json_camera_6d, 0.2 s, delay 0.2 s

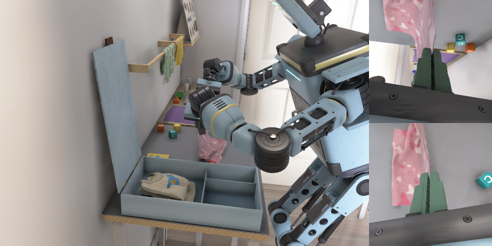R 91 -76 1460, -20 92 -33, -98 -19 8, 2. L 56 8 1267, -1 43 90, -98 -18 8, 2. Base. Camera 648, 4 -92 -38
{"right": {"position": [0.091, -0.076, 1.460], "rotation": [-0.009, -0.338, -0.941, -0.979, -0.188, 0.077], "gripper": 0.002}, "left": {"position": [0.056, 0.008, 1.267], "rotation": [-0.196, 0.885, -0.421, -0.981, -0.181, 0.077], "gripper": 0.002}, "base": [0.000, 0.000, 0.000]}

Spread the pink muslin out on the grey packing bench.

{"right": {"position": [0.069, -0.058, 1.471], "rotation": [0.003, -0.336, -0.942, -0.977, -0.201, 0.069], "gripper": 0.000}, "left": {"position": [0.034, 0.027, 1.278], "rotation": [-0.207, 0.883, -0.420, -0.978, -0.196, 0.070], "gripper": 0.000}, "base": [0.000, 0.000, 0.000]}
